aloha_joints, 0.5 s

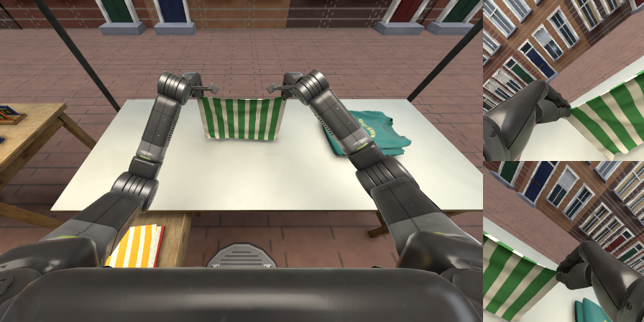R joints 56 27 -43 89 16 -65 41, 667 -173 1070, 43 0 -90, 90 0 43, 0, tips 15 37 125, 20 50 126, 3 51 126, -12 47 122, -28 49 109. L joints 46 13 -23 89 6 -69 24, 665 168 1070, 43 0 -90, -90 0 -43, 0, tips 15 -42 126, 22 -53 127, 2 -49 126, -13 -47 122, -27 -49 110. Torso joints 363. Base. Head 0 54. Camera 69 0 1445, 58 0 -81, 0 -100 0
[0.810, 0.235, -0.396, 1.561, 0.103, -1.205, 0.414, 0.00, 0.015, -0.042, 0.126, 0.022, -0.053, 0.127, 0.002, -0.049, 0.126, -0.013, -0.047, 0.122, -0.027, -0.049, 0.110, 0.975, 0.475, -0.754, 1.550, 0.282, -1.141, 0.715, 0.00, 0.015, 0.037, 0.125, 0.020, 0.050, 0.126, 0.003, 0.051, 0.126, -0.012, 0.047, 0.122, -0.028, 0.049, 0.109, 0.363, 0.000, 0.000, 0.000, 0.001, 0.942]

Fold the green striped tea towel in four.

[0.860, 0.226, -0.392, 1.534, 0.100, -1.190, 0.404, 0.00, 0.019, -0.080, 0.108, 0.019, -0.031, 0.117, 0.005, -0.039, 0.120, -0.013, -0.047, 0.122, -0.027, -0.049, 0.110, 1.022, 0.470, -0.761, 1.530, 0.277, -1.122, 0.719, 0.00, 0.019, 0.071, 0.108, 0.019, 0.030, 0.116, 0.005, 0.041, 0.121, -0.012, 0.047, 0.122, -0.028, 0.049, 0.109, 0.364, 0.000, 0.000, 0.000, -0.001, 0.941]
